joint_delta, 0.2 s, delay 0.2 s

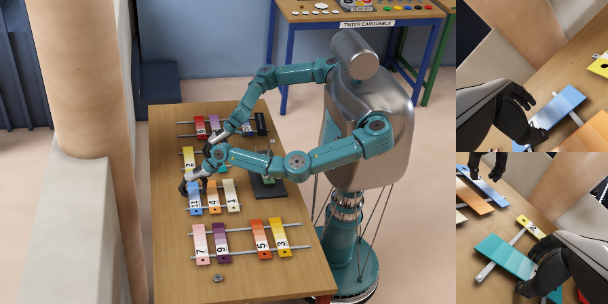R joints 76 33 -85 93 39 -64 70, 585 -126 16, 0 7 -100, 100 1 0, 52, tips 15 13 125, 22 80 125, 4 80 125. L joints 78 10 -68 47 41 -59 40, 706 116 42, 0 0 -100, -100 1 0, 50, tips 15 -14 124, 21 -79 125, 4 -79 125. Torso joints 296. Base. Camera 822 1532 1333, -13 -78 -61, -99 15 2

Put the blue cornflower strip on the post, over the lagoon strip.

R511481489490494472486500t500500500i500500500m500499500 L500500500500500500500499t500500500i500500500m500500500
